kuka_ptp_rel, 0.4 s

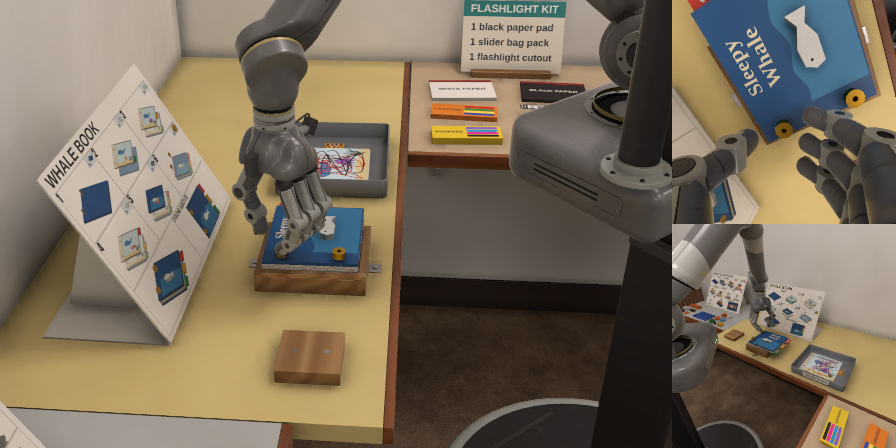R joints -29 43 37 107 -51 50 -126, 340 447 103, 0 0 -100, -94 -34 0, 41, tips 0 -39 176, 30 27 178, 0 26 178, -30 26 178. Torso joints 757. Base. Camera -636 1039 804, 69 -50 -52, -59 -81 -1

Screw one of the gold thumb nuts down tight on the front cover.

GRIP(27.5)
SET_thumb({thumb_x 0.0, thumb_y 8.3, thumb_z -1.7})
SET_index({index_x 0.0, index_y -3.2, index_z -0.6})
SET_middle({middle_x 0.0, middle_y -3.3, middle_z -0.5})
SET_ring({ring_x 0.0, ring_y -2.4, ring_z -0.6})
